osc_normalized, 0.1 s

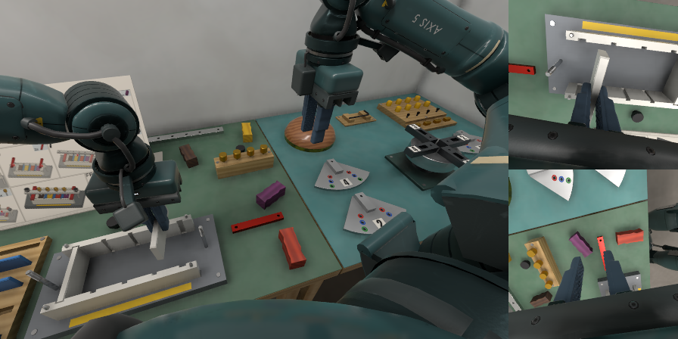R 327 -313 239, 0 0 -100, -96 27 0, 29. L 367 -16 130, 0 1 -100, 36 93 1, 9. Base. Camera 99 -45 463, 61 -38 -69, -53 -85 0

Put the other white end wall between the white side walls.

[0.000, 0.000, 0.000, 0.000, 0.000, 0.000, 0.48, -0.017, -0.024, -0.036, 0.004, -0.003, 0.032, 1.00, 0.000, 0.000, 0.000]
